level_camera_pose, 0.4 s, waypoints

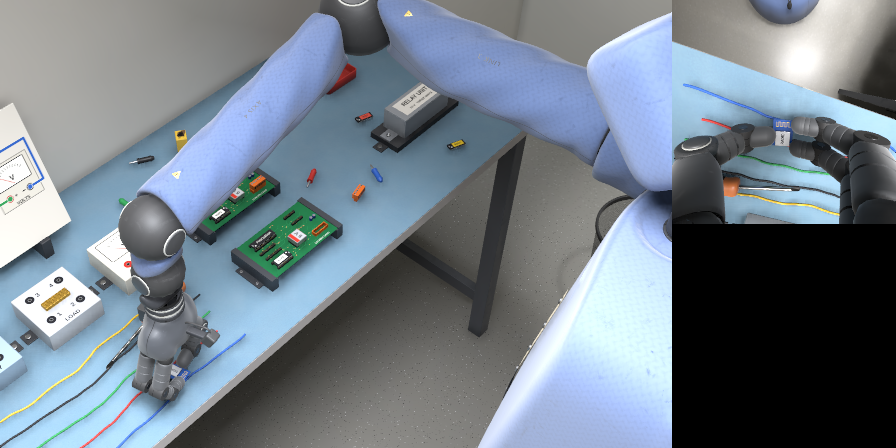R -243 1349 912, -1 100 1, -45 1 -89, 16, tips 0 -21 158, 15 17 160, -15 17 159. Base. Camera 1373, 1 74 68, 100 -1 0
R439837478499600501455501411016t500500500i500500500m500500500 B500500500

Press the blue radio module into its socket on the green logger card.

R439834478498600500455499411001t500502499i500499499m500498499
